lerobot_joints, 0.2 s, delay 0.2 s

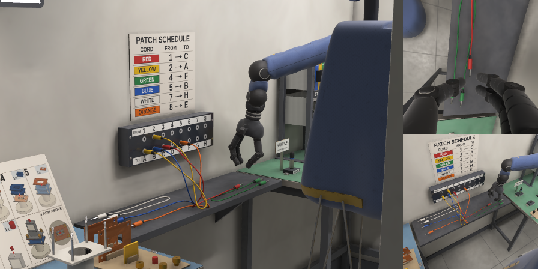R joints 109 59 -122 117 -65 -8 141, 706 -385 926, 20 0 -98, 98 8 20, 21, tips 0 -22 177, 15 21 178, -15 21 178. Torso joints 723. Base. Camera -635 1636 1481, 60 -78 -18, -79 -61 0
{"j1.pos": 108.9, "j2.pos": 58.8, "j3.pos": -121.6, "j4.pos": 117.0, "j5.pos": -65.4, "j6.pos": -8.2, "j7.pos": 140.6, "grip.pos": 14, "thumb_x.pos": 0.0, "thumb_y.pos": -22.5, "thumb_z.pos": 176.5, "index_x.pos": 15.2, "index_y.pos": 21.1, "index_z.pos": 178.0, "middle_x.pos": -15.2, "middle_y.pos": 21.0, "middle_z.pos": 177.9, "t1.pos": 722.5, "forward.pos": 0.0, "left.pos": 0.0, "turn_left.pos": 0.0}

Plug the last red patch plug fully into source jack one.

{"j1.pos": 105.3, "j2.pos": 54.6, "j3.pos": -121.5, "j4.pos": 112.0, "j5.pos": -65.5, "j6.pos": -4.4, "j7.pos": 139.3, "grip.pos": 6, "thumb_x.pos": 0.0, "thumb_y.pos": -15.3, "thumb_z.pos": 176.6, "index_x.pos": 15.2, "index_y.pos": 14.1, "index_z.pos": 178.0, "middle_x.pos": -15.2, "middle_y.pos": 14.0, "middle_z.pos": 178.0, "t1.pos": 722.5, "forward.pos": 0.0, "left.pos": 0.1, "turn_left.pos": 0.0}
